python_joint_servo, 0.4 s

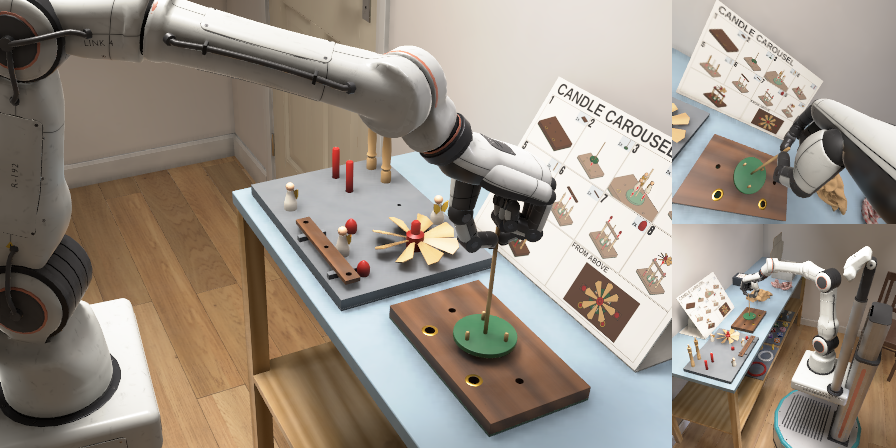R joints 25 3 101 10 43 -42, 641 -191 1011, 9 -1 -100, 99 -10 9, 0, tips 24 54 154, 27 76 157, 10 63 89, -15 61 80, -31 59 73. Torso joints 378. Base. Camera 129 -967 1609, 29 80 -53, 94 -34 0
arm.servo_j([0.433, 0.055, 1.758, 0.169, 0.759, -0.741])
arm.gripper.move(0.000)
arm.move_thumb(0.024, 0.054, 0.154)
arm.move_index(0.027, 0.076, 0.157)
arm.move_middle(0.010, 0.063, 0.089)
arm.move_ring(-0.015, 0.061, 0.080)
arm.move_little(-0.031, 0.059, 0.073)
torso.move(0.378)
base.move(0.000, 0.000, 0.000)

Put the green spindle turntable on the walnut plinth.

arm.servo_j([0.432, 0.057, 1.777, 0.185, 0.734, -0.746])
arm.gripper.move(0.001)
arm.move_thumb(0.026, 0.062, 0.151)
arm.move_index(0.028, 0.067, 0.152)
arm.move_ring(-0.014, 0.061, 0.080)
arm.move_little(-0.030, 0.059, 0.073)
